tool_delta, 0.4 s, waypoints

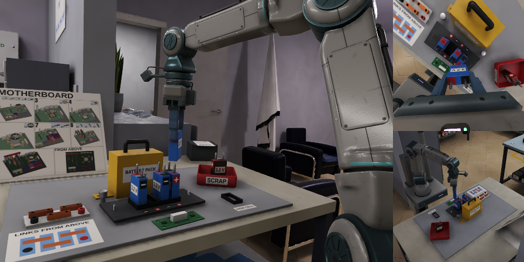R -47 91 681, 1 100 0, 16 0 99, 50. Base. Camera 289, 1 12 99, 100 -6 0

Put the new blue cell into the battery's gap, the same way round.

R529484501500500448494 B500500500
